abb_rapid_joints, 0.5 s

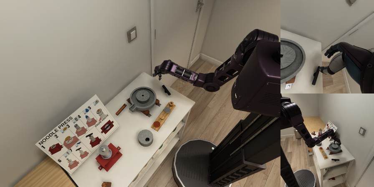R joints 13 5 5 91 -24 -81 49, 492 -293 228, 0 0 -100, 56 -83 0, 38, tips 12 14 104, 20 64 105, 5 65 105, -9 33 55, -18 33 49. Torso joints 928. Base. Camera 336 477 1097, 22 -55 -80, -96 -28 -7
MoveAbsJ [13.4,5.2,5.1,91.1,-24.4,-80.7,49.3], vmax, fine, tool0;
g_MoveTo 38.1;
Set_thumb [12.3,13.9,104.4];
Set_index [19.8,64.2,105.0];
Set_middle [5.4,65.0,105.1];
Set_ring [-8.7,33.3,55.3];
Set_little [-17.7,33.2,49.5];
Set_torso [928.3];
Set_base [0.0,0.0,0.0];

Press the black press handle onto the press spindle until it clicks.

MoveAbsJ [6.2,11.7,4.2,96.8,-13.1,-70.2,39.8], vmax, fine, tool0;
g_MoveTo 28.7;
Set_thumb [12.8,19.4,103.9];
Set_index [19.8,62.2,105.0];
Set_middle [5.4,62.5,104.6];
Set_ring [-8.7,34.3,54.8];
Set_little [-17.5,33.3,49.1];
Set_base [-0.1,0.0,0.0];
